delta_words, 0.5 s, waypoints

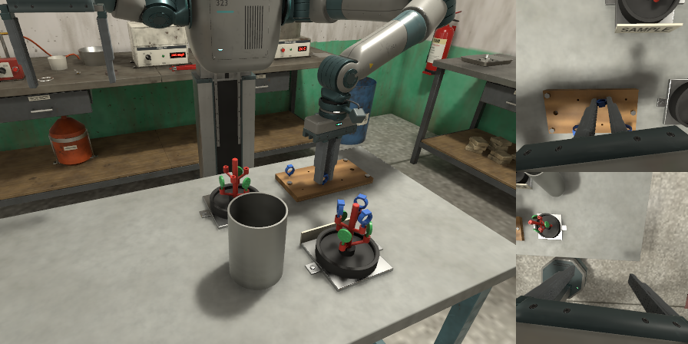R -356 182 655, 0 100 0, -95 0 -32, 128. L 177 441 730, 0 100 0, -85 0 -53, 23. Base. Camera 480, 1 51 86, 100 -2 0

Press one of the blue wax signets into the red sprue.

R right 0 tipaway 0 L left 4 up 25 near 1 tipaway 0 close 21 B500500500
